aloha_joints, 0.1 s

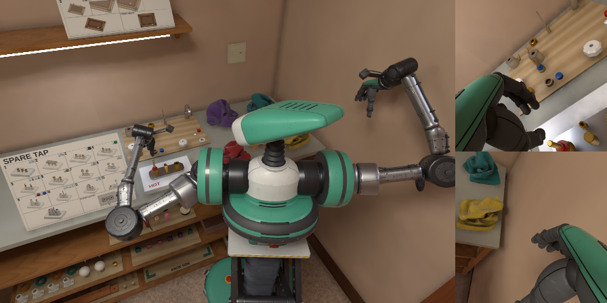R joints 52 108 10 113 113 -97 25, 330 -372 388, 0 0 -100, 100 0 0, 96, tips 15 -12 123, 21 106 124, 4 106 125, -13 107 122, -28 104 102. L joints 114 132 -82 137 79 -74 27, 308 491 160, 7 3 -100, -92 -39 -7, 28, tips 15 -26 125, 24 -68 126, 6 -69 125, -10 -41 64, -22 -39 56. Torso joints 213. Base. Camera -566 134 920, 75 2 -66, 2 -100 0
[1.994, 2.310, -1.423, 2.385, 1.377, -1.288, 0.474, 0.29, 0.015, -0.026, 0.125, 0.024, -0.068, 0.126, 0.006, -0.069, 0.125, -0.010, -0.041, 0.064, -0.022, -0.039, 0.056, 0.908, 1.883, 0.176, 1.967, 1.966, -1.697, 0.432, 1.00, 0.015, -0.012, 0.123, 0.021, 0.106, 0.124, 0.004, 0.106, 0.125, -0.013, 0.107, 0.122, -0.028, 0.104, 0.102, 0.213, 0.000, 0.000, 0.000]

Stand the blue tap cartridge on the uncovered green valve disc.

[1.940, 2.145, -1.448, 2.315, 1.220, -1.327, 0.738, 0.29, 0.015, -0.026, 0.125, 0.024, -0.068, 0.126, 0.006, -0.069, 0.125, -0.010, -0.041, 0.065, -0.021, -0.039, 0.058, 0.906, 1.885, 0.179, 1.965, 1.968, -1.697, 0.431, 1.00, 0.015, -0.012, 0.123, 0.021, 0.106, 0.124, 0.004, 0.106, 0.125, -0.013, 0.107, 0.122, -0.028, 0.104, 0.102, 0.212, 0.000, 0.000, 0.001]
